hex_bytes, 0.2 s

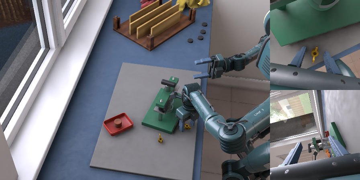R 296 1180 1380, -97 1 -23, 1 100 0, 76. L 237 1276 1121, 1 100 1, 81 -1 58, 51. Base. Camera 1305, 1 69 72, 100 -1 0

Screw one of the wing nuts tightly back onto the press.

8038027FA8008008004FF800800800800800800909800800800
